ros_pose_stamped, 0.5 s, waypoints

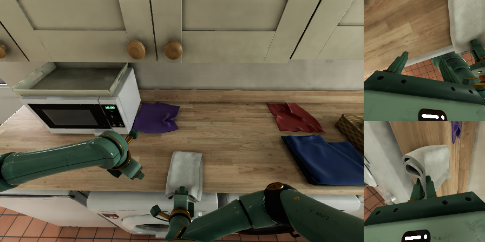R 323 0 940, 81 -5 -58, 58 -3 82, 10. L 357 181 1069, 24 0 -97, -56 -82 -14, 80. Base. Head 0 46. Camera 99 0 1584, 70 0 -72, 0 -100 0
right_pose: {position: {x: 0.3227, y: -0.0004, z: 0.9396}, orientation: {x: 0.645, y: 0.611, z: 0.315, w: 0.334}}
right_gripper: {position: 0.0100}
left_pose: {position: {x: 0.3566, y: 0.1813, z: 1.0694}, orientation: {x: -0.947, y: 0.298, z: -0.117, w: 0.037}}
left_gripper: {position: 0.0796}
base: {forward: 0.0000, left: 0.0000, turn_left: 0.000}
head: {pan: 0.001, tilt: 0.799}

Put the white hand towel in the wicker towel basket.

right_pose: {position: {x: 0.3402, y: -0.0011, z: 0.9926}, orientation: {x: 0.665, y: 0.624, z: 0.280, w: 0.300}}
right_gripper: {position: 0.0054}
left_pose: {position: {x: 0.3564, y: 0.1814, z: 1.0692}, orientation: {x: -0.947, y: 0.298, z: -0.117, w: 0.037}}
base: {forward: 0.0000, left: -0.0002, turn_left: 0.000}
